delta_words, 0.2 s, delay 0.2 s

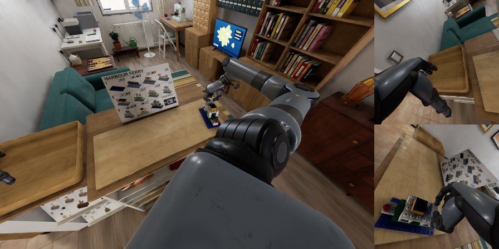R 152 522 620, -1 100 -1, -100 -1 1, 5, tips 18 30 107, 25 59 108, 6 44 75, -13 40 67. L -520 346 125, 0 100 0, 85 0 -53, 96, tips 17 13 122, 29 -106 123, 6 -107 125, -18 -107 121. Base. Head -58 51. Camera 658, 0 78 63, 100 0 0

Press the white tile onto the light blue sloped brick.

R down 7 close 1t500502500i500501501m500501500r500500500 L right 0 B500500500
